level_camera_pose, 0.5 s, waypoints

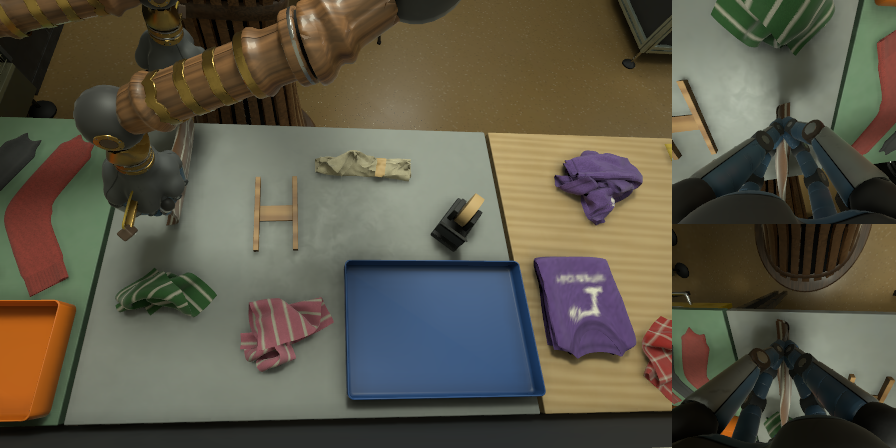R -306 680 571, -15 99 0, 70 10 -71, 0, tips 0 -8 183, 8 1 183, 0 11 181, -12 -2 180. L -308 681 302, -15 99 0, -70 -10 -71, 2, tips 0 8 181, 6 -3 182, 0 -14 177, -11 1 175. Base. Camera 800, 6 93 37, 100 -7 0
R424670393485599500570510429000t500500500i500500500m500500500r500500500 L423670326485599500430490429002t500500500i500500500m500500500r500500500 B500500500

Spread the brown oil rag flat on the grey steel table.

R434678393472596500568520429000t500532479i455499469m500460469r537501472 L433678326471596500432480429000t500472480i458504470m501532477r527499480 B500499500
